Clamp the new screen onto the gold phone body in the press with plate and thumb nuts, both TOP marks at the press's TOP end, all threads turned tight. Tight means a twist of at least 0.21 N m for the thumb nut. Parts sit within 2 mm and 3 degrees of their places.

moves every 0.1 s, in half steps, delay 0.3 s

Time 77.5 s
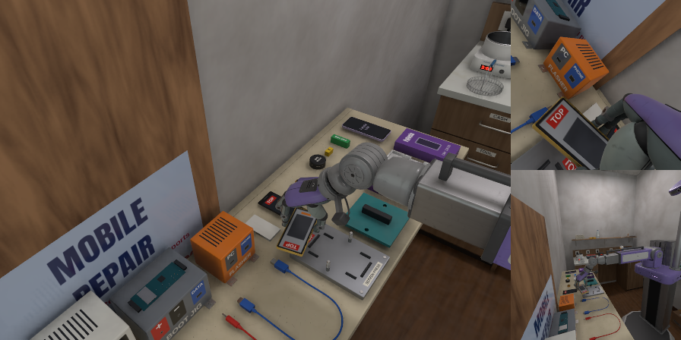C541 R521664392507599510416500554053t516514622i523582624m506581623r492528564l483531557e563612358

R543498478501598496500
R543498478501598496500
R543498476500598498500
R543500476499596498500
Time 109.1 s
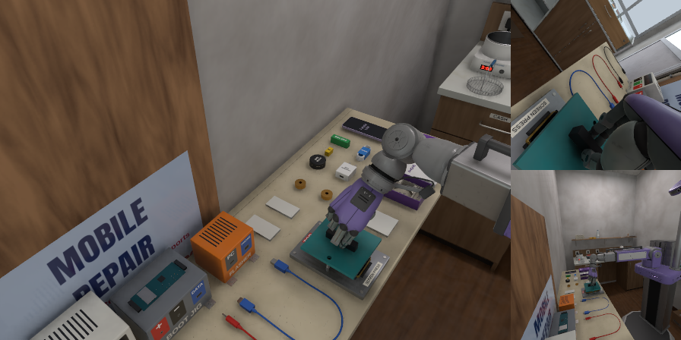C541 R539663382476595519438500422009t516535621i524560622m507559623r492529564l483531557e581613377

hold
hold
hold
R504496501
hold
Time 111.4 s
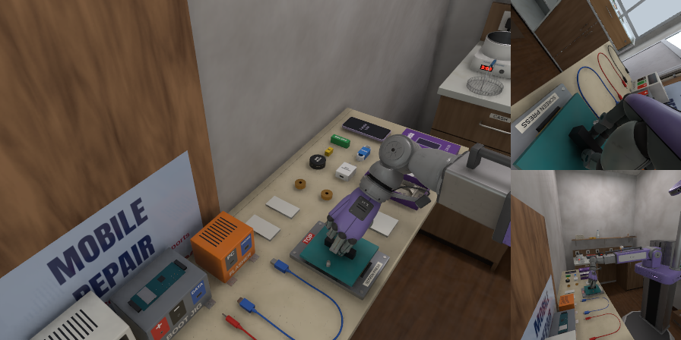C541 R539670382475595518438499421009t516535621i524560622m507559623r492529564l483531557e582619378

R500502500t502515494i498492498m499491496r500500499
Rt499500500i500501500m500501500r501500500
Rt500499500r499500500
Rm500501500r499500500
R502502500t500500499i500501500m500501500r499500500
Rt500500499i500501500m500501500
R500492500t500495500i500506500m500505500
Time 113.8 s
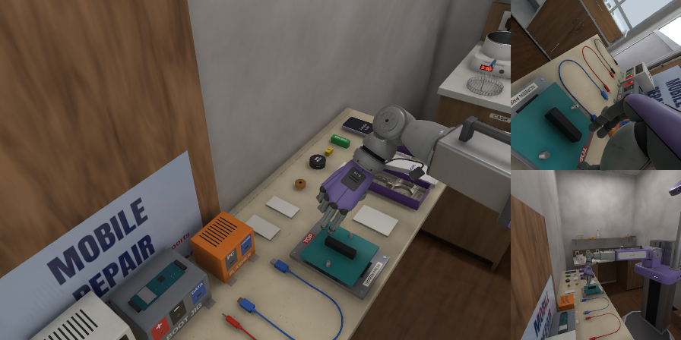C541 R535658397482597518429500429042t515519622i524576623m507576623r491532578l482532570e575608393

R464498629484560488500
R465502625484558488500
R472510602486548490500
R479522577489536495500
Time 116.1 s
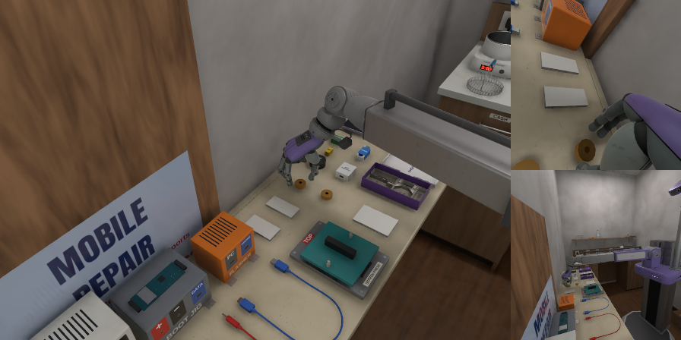C541 R522674441507600501401507490042t515519622i524576623m507577623r491532578l482532570e560620427

R502514500t500506500i500493500m500495500
R502506499t500505500i500493500m500495500
Rt500505500i500493500m500495500
Rt499505500i500496500m500495500
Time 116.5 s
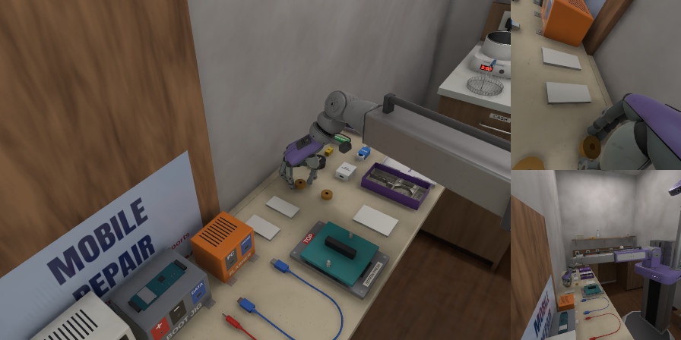C541 R523677442507600500401507491030t515526622i524569623m507572623r491532578l482532570e561623427

Rt500500499i499499500m500495500
Rt500503499i499497500m500499500
Rt501511496i499493498m499495498r500499498l501500499
Rt502521493i499489497m499492496r500499496l501499497
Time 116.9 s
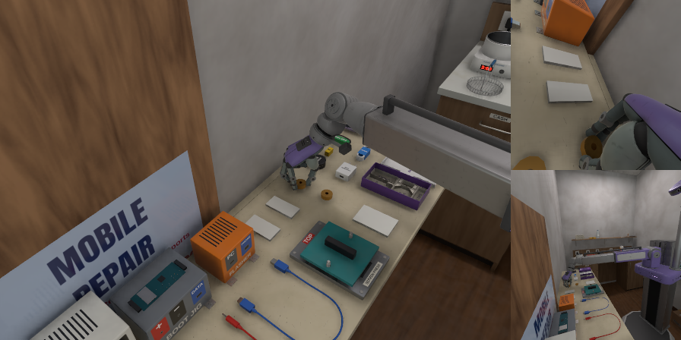C541 R523678441507600500401507491024t515528623i524565623m507568623r491532578l482532570e561623427

Rt503525490i498486496m499489495l502499496
Rt503524491i498487497r500499496l502499496
R500498500r500499496l502500496
Rr500499496l501500496
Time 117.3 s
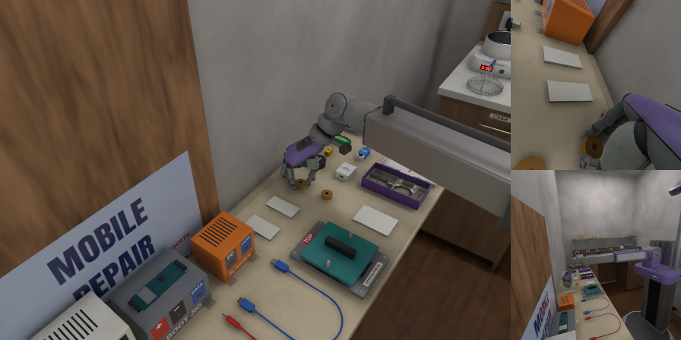C541 R523678441507600500401507491021t515529622i524563623m506567622r492531575l482531568e561623427

Rr500499496l501499496
R500496498r500499496l501499496
R501486496r500499496
R501472494r500499496l500500498
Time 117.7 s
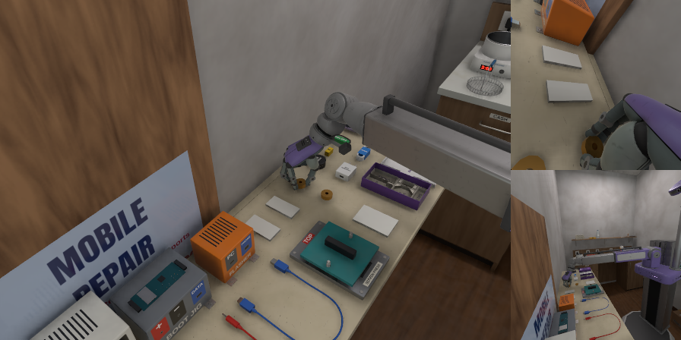C541 R523678442507600500401507491020t515530622i524563623m506566622r492530572l483531562e561623427

R505448481502494500500r500499496l500501498
R507426463504488501500
R510414436506476501500r500500496l500501499
R511414414506464501500
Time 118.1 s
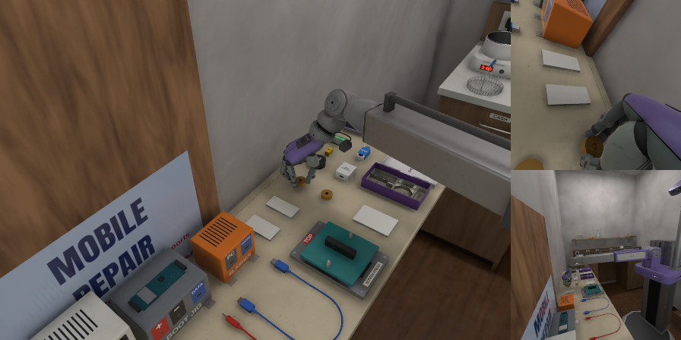C541 R523673440507600500401507489020t515530622i524563623m506566622r492528568l483530559e561619426

R513438396506444501500
R516462386504424501500
R516484386502410500500
R516494385500404500500
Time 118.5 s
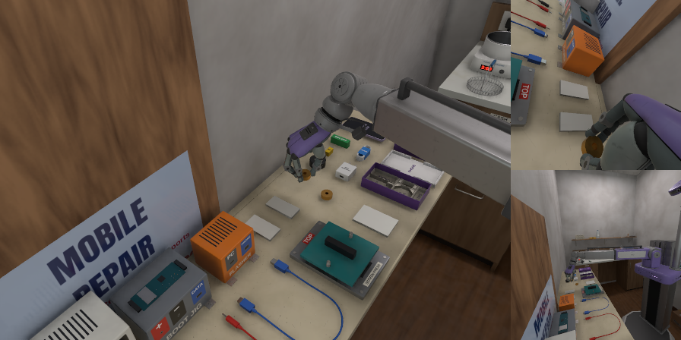C541 R525657425505600507406507466020t515530622i524563623m506566622r492528565l483531557e562606414

R517498383498400500500
R518500379498396500500
R516500378497396497500
R515502382498402493500
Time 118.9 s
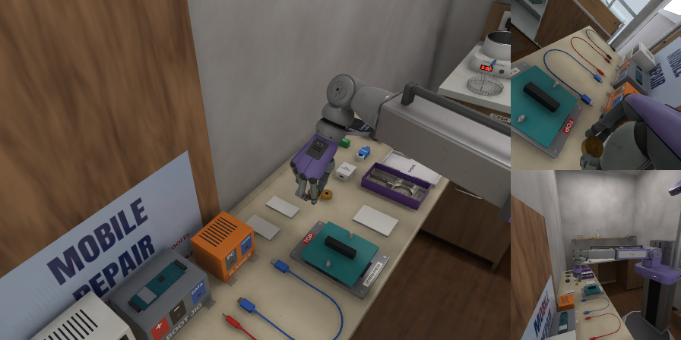C541 R528655402499599510446508416020t515530622i524563623m506566622r492528565l483531557e557604403

R512510400498428491500
R511522422498458493500
R507538454498472493500
R503546480499476496500t502522492i497487497r500501498l501500500
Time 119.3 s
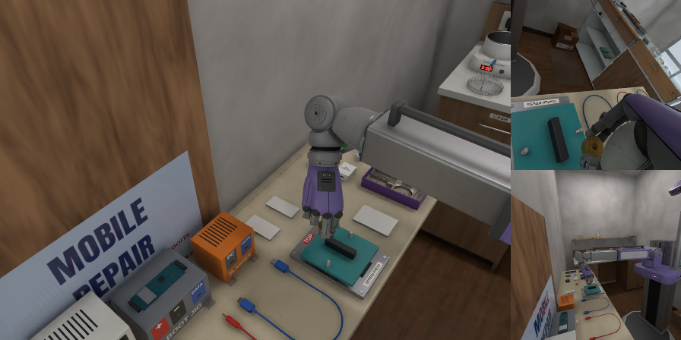C541 R531656379496600508506508401020t515530622i524563623m506567622r492528565l483531557e546604386

R501540496499480496500
R502526500499486498500
R502512500
R502504499500496500500
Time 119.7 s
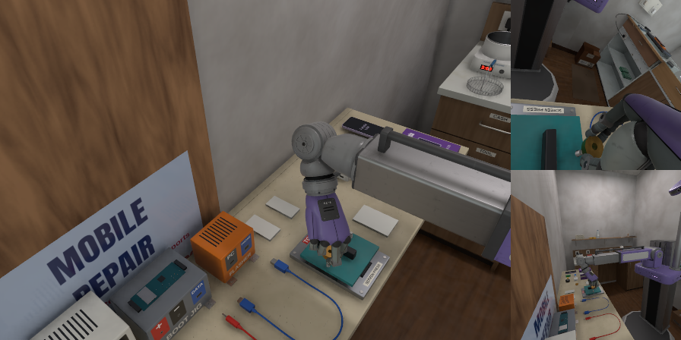C541 R532665373498600507524507403020t515529622i524563623m506566622r492529564l483531557e542612380

hold
hold
hold
R502500500
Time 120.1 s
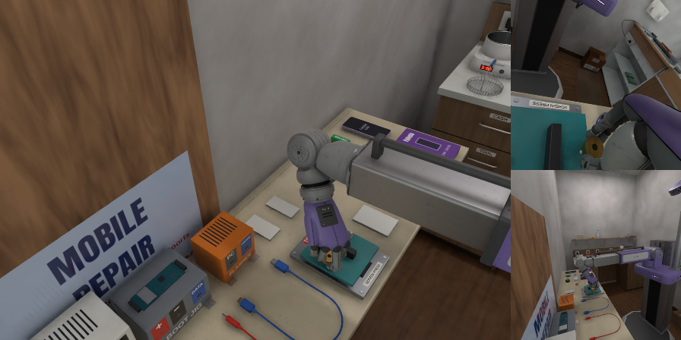C541 R532666373498600506528507404020t514529622i523563623m506566622r492529564l483531556e541613380

R501504502
R502510500
R502512500
R502512500
R502510500502508500500
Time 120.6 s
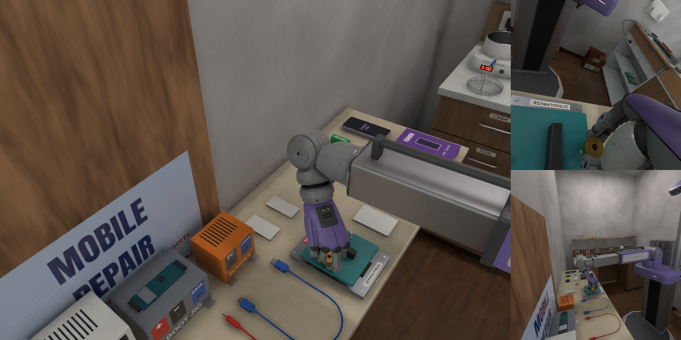C541 R532668373498600506528507404020t514529622i523563623m506566622r492529564l483531556e541614380

R500506498502550500500
R500502498502596500500
R498502500500622502500
R498502500500628502500
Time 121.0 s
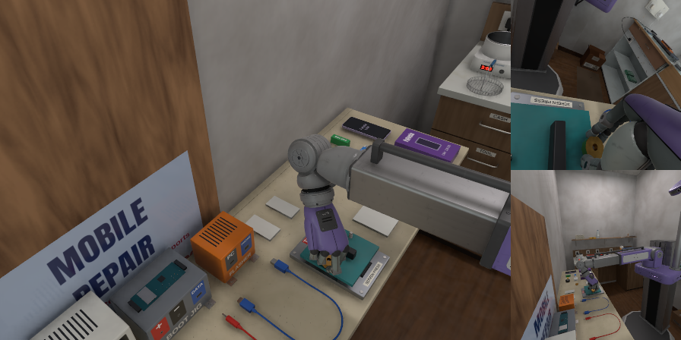C541 R532670373499600507523507403020t514529622i523562623m506566622r492529564l483531556e541616380

R498500501500628502500
R498500501500630502500
R500500502501630502500
R500500502502628500500t502523491m500491497
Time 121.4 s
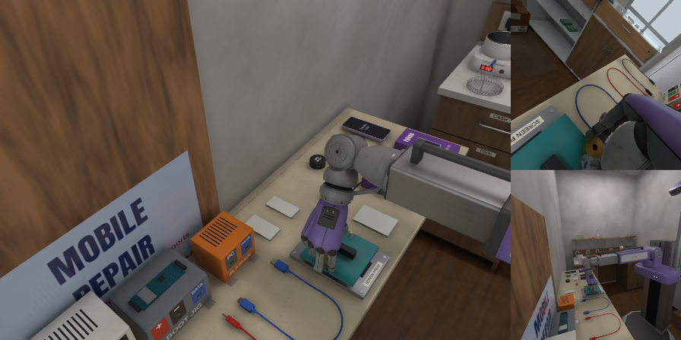C541 R532670373505600505436508423020t514529622i523562623m506566622r492529564l483531556e562616376

R501500504502628500500
R501500504502628500500
R503500505502624500500
R503500505502622500500
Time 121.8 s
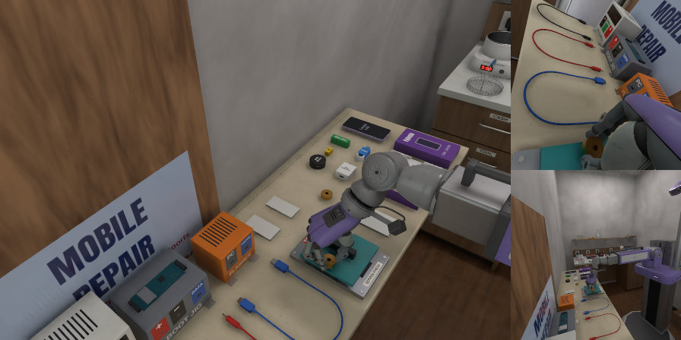C541 R531670372508600499400508502020t514529622i523562623m506566622r492529564l483531556e574616360

R505500503502624500500
R505500503502626499500
R505500503502628499500
R505500503501628496500
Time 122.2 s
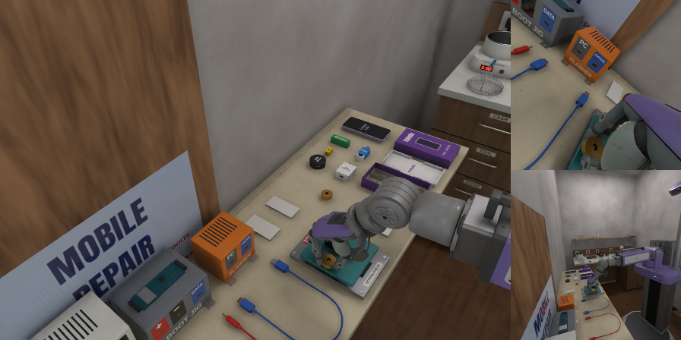C541 R531670373504600493437508577020t514530622i524563623m506567622r492529564l483531556e570616344

R508500502501626496500
R508498502500622498500
R506498500500582498500
R506498500499538498500
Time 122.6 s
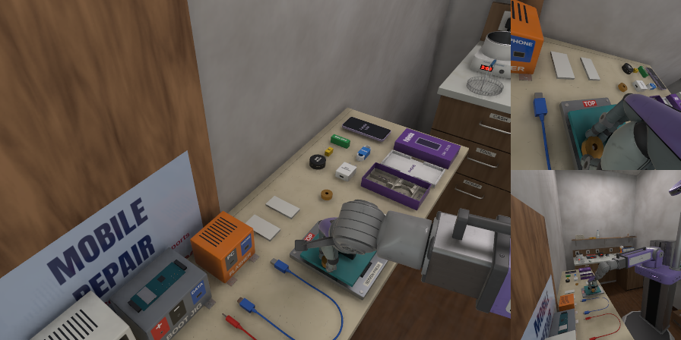C541 R531670373497600493520508598020t514529622i524563623m506566622r492529564l483531556e553616338

hold
hold
R505496497t502519494i499490498m500493498
Rt501507498i499496499m500497499r500500499
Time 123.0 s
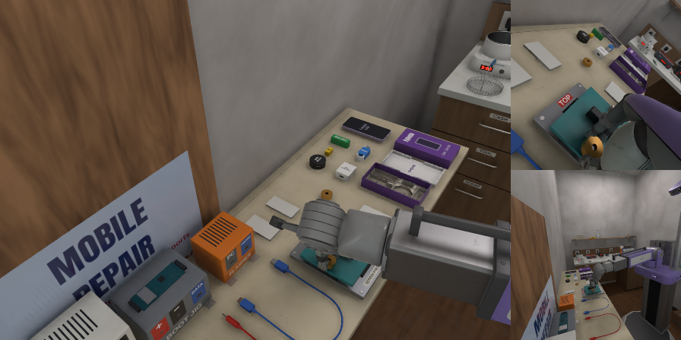C541 R531670374495600494554507584020t515529622i523562623m506566622r492529564l483531556e544616340

R500494490t500499500i499500500m500501500r500500501
R498492483i499501500r499500500
R510494476t499499500r500500499
R522496470t499498500i499497500m500499499r500500499
R521498464t500496500i499496499m500500499
